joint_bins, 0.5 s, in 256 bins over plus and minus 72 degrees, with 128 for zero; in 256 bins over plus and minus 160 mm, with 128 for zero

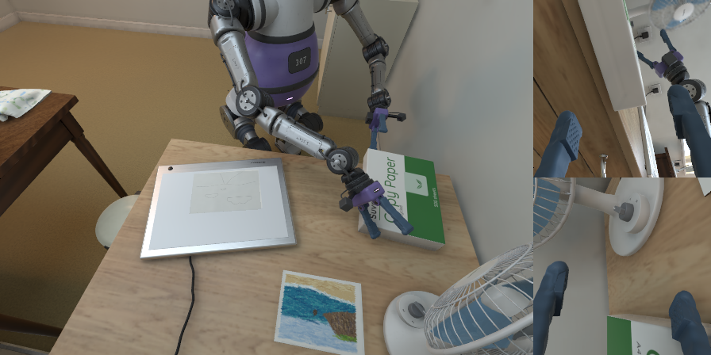R joints 61 15 -43 41 12 -29 -57, 846 -273 720, 92 -3 -39, -39 -1 -92, 99. L joints 34 32 -60 89 2 5 132, 580 41 649, 64 -76 -7, 4 -5 100, 86. Torso joints 15. Camera 891 -687 1298, -49 36 -80, 58 82 1

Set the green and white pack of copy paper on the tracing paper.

126 131 128 142 130 117 128 254 128 128 128 128 128 128 128 219 128
